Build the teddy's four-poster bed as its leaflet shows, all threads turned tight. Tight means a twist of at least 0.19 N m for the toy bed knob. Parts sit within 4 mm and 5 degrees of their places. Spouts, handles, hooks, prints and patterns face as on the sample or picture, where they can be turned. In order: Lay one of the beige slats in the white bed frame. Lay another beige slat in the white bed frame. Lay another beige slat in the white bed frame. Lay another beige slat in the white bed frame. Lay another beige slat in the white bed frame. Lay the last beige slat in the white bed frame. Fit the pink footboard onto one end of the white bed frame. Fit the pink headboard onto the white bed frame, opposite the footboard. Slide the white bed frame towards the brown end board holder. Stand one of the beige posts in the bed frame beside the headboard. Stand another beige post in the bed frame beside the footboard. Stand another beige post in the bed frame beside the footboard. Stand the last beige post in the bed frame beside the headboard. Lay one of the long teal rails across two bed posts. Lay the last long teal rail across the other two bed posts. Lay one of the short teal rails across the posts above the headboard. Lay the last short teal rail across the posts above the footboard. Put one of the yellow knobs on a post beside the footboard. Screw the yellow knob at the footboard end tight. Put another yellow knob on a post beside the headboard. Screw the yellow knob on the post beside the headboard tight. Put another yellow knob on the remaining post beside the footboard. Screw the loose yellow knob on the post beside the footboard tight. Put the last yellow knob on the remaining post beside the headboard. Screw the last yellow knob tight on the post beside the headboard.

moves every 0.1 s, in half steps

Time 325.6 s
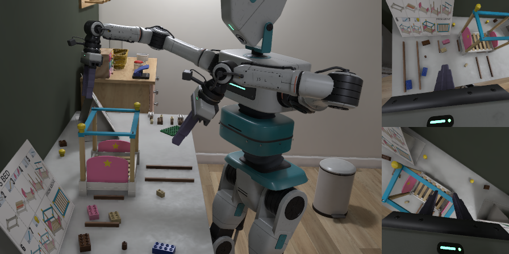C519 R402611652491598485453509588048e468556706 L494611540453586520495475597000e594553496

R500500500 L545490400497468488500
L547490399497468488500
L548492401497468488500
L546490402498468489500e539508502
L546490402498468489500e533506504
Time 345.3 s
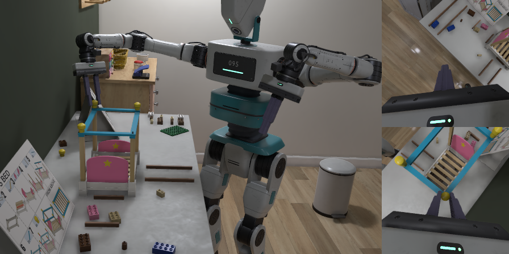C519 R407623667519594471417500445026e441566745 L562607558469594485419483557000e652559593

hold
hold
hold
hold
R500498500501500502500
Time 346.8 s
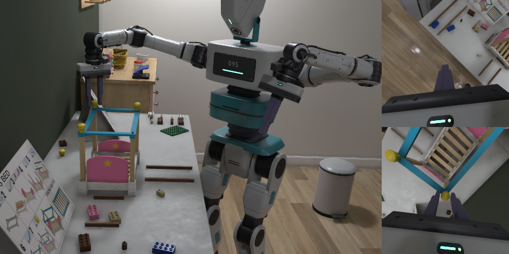C519 R406624668500600500416500445035e441559735 L562606558470594485419483557000e652559593

hold
hold
R500500500500496500500
R501500502500494500465
R501500502500496500500
R500500500500498500500
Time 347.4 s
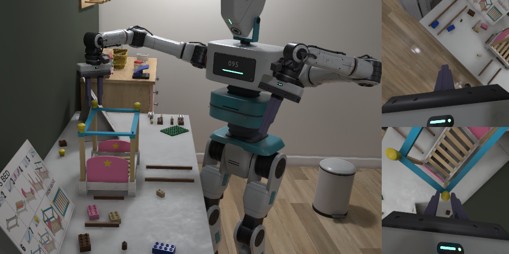C519 R406624669500600500418500443031e441559735 L562607558470594485419483557000e652559593

hold
R500500500500506500500
R500500500500544500500
R500502500500584500500
R500502500500602500500
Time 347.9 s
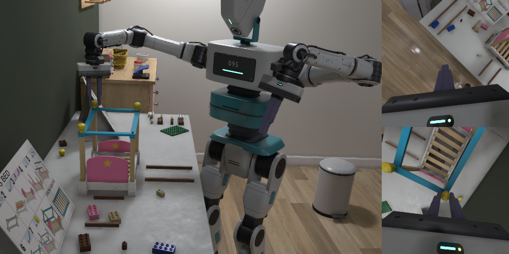C519 R406624669500600500404500471026e441559735 L562606558470594485419483557000e652559593

R500502500500606500500
R500502500500606500500e501490497
R500502500500606500500
R500502500501606502500
R498502501503606501500
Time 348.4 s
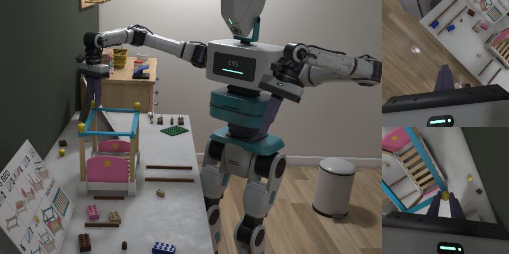C519 R407624668500600500423500564026e442558735 L562607558470594485419483557000e652559593

R498502501502606499500
R498502501503608501500
R501504502503608501500e502490496
R499504503503606501500
R499504503502606499500
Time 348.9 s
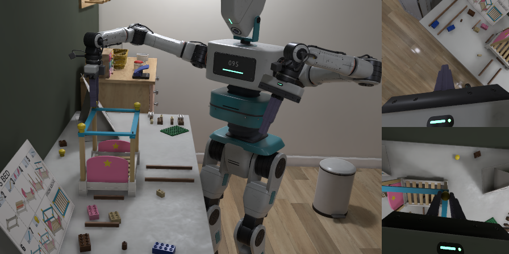C519 R406624668500600499513501599026e442557735 L562606558470594485419483557000e652559593

R499504503502606499500
R501504502502606499500
R501504502502606499500e503488493
R501504502503606498500
R501504502503606498500
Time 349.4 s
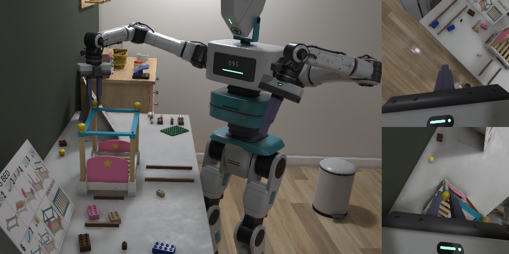C519 R406624668499600499590501544026e443555735 L562607558470594485419483557000e652559593

R501504502502606499500
R501506502501600497500
R501506502501562497500
R501506502501522497500
hold
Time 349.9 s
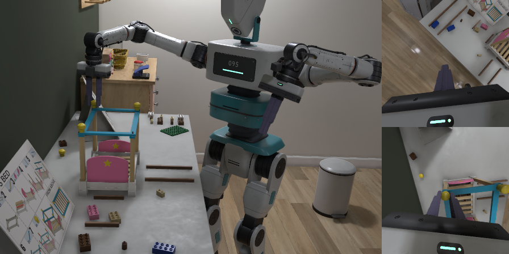C519 R406624668499600499597501478026e443554734 L562606558469594485419483557000e652559593

hold
hold
R498506501
hold
hold
R498504501502500499500
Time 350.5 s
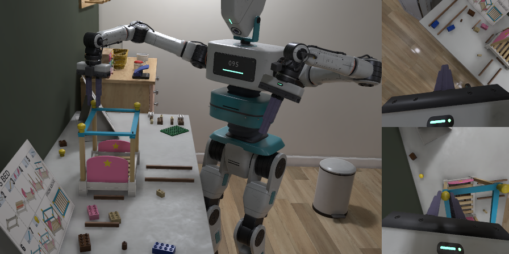C519 R406624668499600500597500477026e443554734 L562607558469594485419483557000e652559593

hold
hold
R498504501502498499510
R498504501502498499509
hold
R500504500
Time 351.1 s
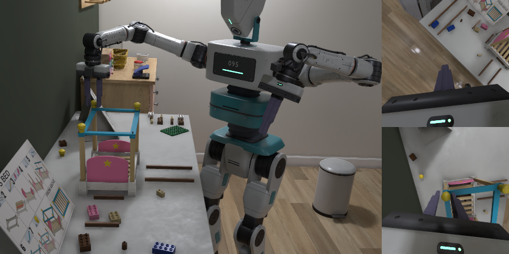C519 R406625669500600500597500477036e443554734 L562607558470594485419483557000e652559593

R502500499500474500500
R502498499500430500500e500498500
R500500500500400500500
R499500498500390500500
R500500500500388500500
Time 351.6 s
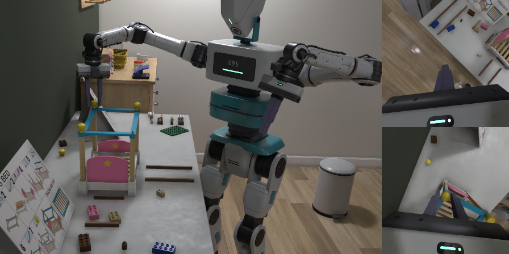C519 R406625668500600500591500541035e442555734 L562606558470594485419483557000e652559593

R500498500500388500500
R500500500500388500500
R498500501500388500500e500500500
R498500501500388500500
R500498500500388500500
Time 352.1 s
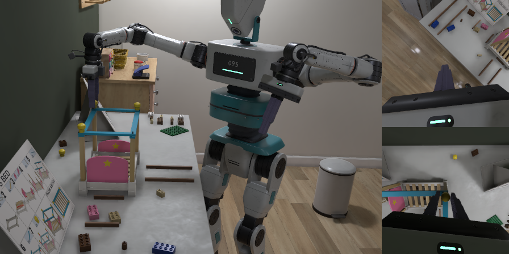C519 R406624668500600500499500600035e442556734 L562607558470594485419483557000e652559593

R500500500500388500500
R500500500500388500500
R500500500500388500500
R500500500500388500500e499500498
R500500500502390499500
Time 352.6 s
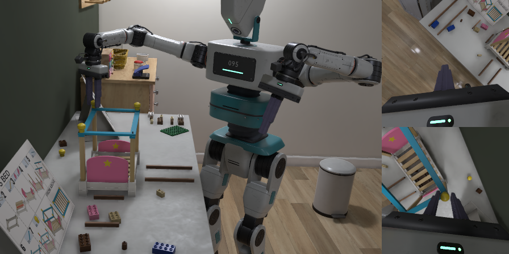C519 R406624668500600500413500549035e442558735 L562606558470594485419483557000e652559593

R502498499500390500500
R500500500499388498500
R500500500499388498500
R500500500500388500500
R500500500500388500500e500500500
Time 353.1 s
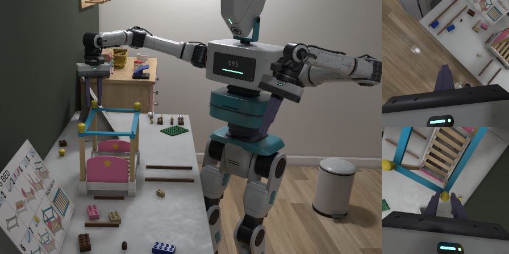C519 R406624668500600500414500450035e441560735 L562607558470594485419483557000e652559593

R500500500500388500500
R500500500500388500500
R500500500500388500500
R500500500500388500500
R500498500500390500500e501500502
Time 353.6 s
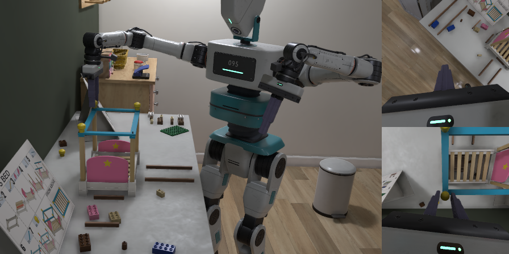C519 R406624668500600500501500400035e441562735 L562607558470594485419483557000e652559593

R500500500500390500500
R500500500500388500500
R500500500500388500500
R500500500500412500500
R500500500500458500500
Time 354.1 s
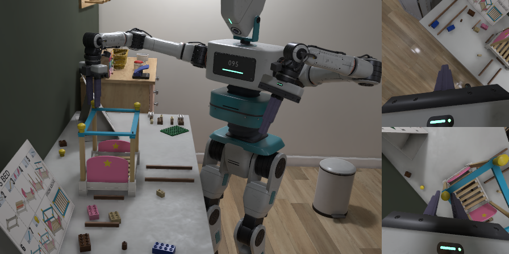C519 R406624668500600500579500439035e441563735 L562607558470594485419483557000e652559593

hold
hold
R500500500501500502465
hold
R500500500500500500500
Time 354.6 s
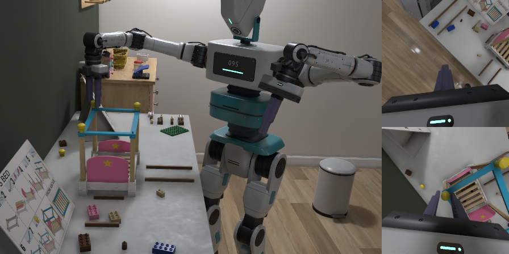C519 R406624668500600500580500440035e441563735 L562607558470594485419483557000e652559593

hold
hold
hold
R500500500500526500500e502492499
R500500500500570500500
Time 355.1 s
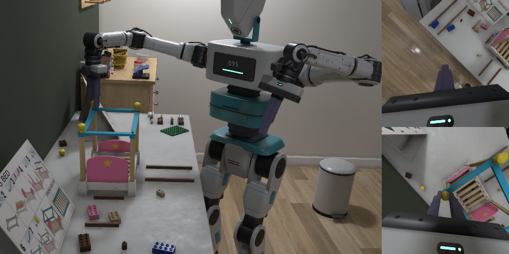C519 R406624668500600500570500429026e441562735 L562607558470594485419483557000e652559593

R500500500500600500500
R500500500500610500500
R500500500500612500500
R500500500500612500500e502494503
R500500500500612500500
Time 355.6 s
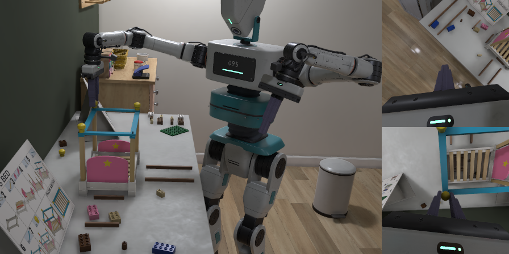C519 R406624668500600500475500403026e441561735 L562606558470594485419483557000e652559593

R500500500500612500500
R498500501500612500500e502490499
R498500501501610502500
R500500500501612502500
R500500500501612502500
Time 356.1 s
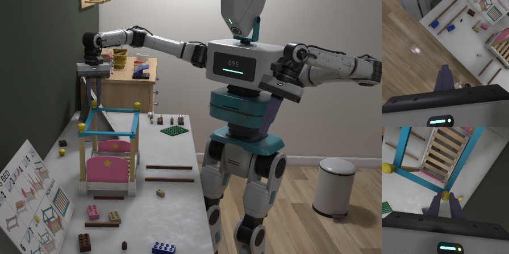C519 R406624668501600500407501463026e441559734 L562607558470594485419483557000e652559593

R498500501501612502500
R498500501501612502500
R498500501501612502500e502490499
R498500501501612502500
R498500501501612502500
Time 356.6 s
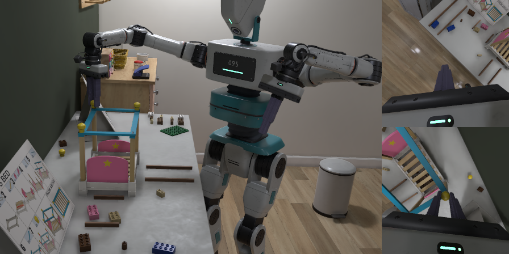C519 R406624668500600499429501570026e442558735 L562606558470594485419483557000e652559593

R498500501503612501500
R498500501503612501500
R498500501503612501500e503488493
R499500503503612501500
R499500503503612501500
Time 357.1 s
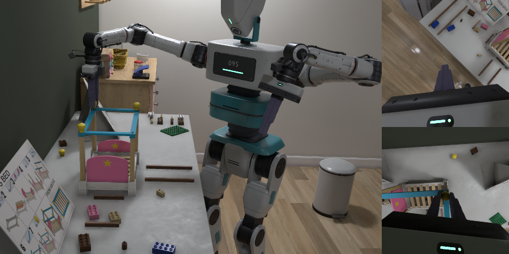C519 R406624668500600499525501597026e442557735 L562607558470594485419483557000e652559593

R501500502502610499500
R501500502502610499500
R501500502502612499500e503488493
R501500502502612499500
R501500502502612499500
